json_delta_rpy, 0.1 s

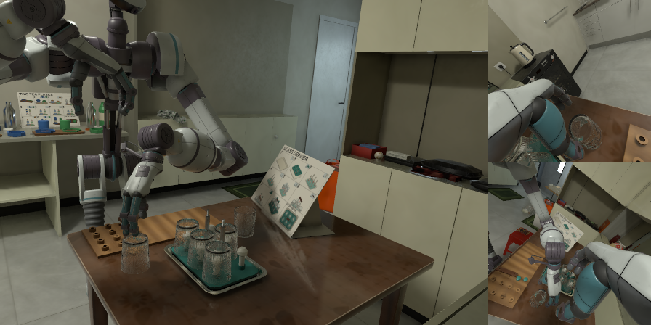R 554 -155 467, 1 3 -100, 0 100 3, 83, tips 21 6 153, 33 109 155, 9 109 155. L 559 -70 147, -2 0 -100, -83 55 2, 92, tips 21 -2 154, 34 -114 155, 9 -114 155. Base. Camera 1494 -330 572, -81 53 -24, 53 85 7

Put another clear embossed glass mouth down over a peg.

{"right": {"grip": 0.70}, "left": {"position": {"x": -0.2, "y": -0.2, "z": -1.1}, "rotation": {"roll": 0.2, "pitch": 0.0, "yaw": 0.0}}}
